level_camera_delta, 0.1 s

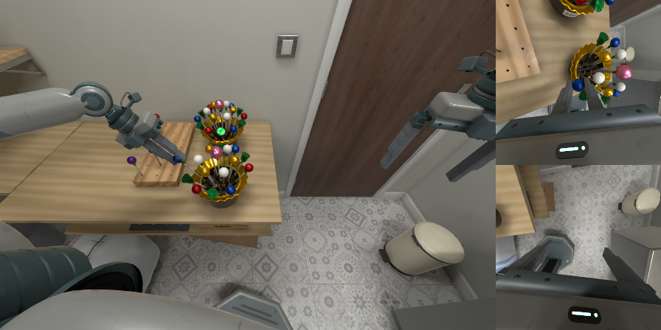R 395 319 274, 0 100 0, 96 0 -28, 128. L -233 438 420, 50 87 8, 87 -50 -2, 29. Base. Camera 645, 0 75 67, 100 0 0

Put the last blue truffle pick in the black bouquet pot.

R500500500500500500500 L508515500500500500499 B500500500
